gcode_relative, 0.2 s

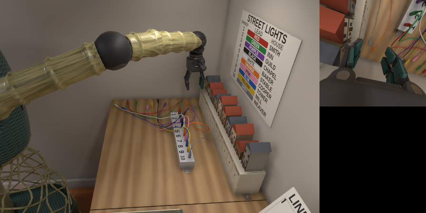R 989 -6 160, 7 2 -100, -97 23 -6, 60. Base. Camera 484 -938 718, 27 79 -55, 95 -32 1

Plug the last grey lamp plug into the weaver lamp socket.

G91 G1 X5.7 Y3.2 Z-29.1 A0.0 B-0.6 C-1.0 S60.0
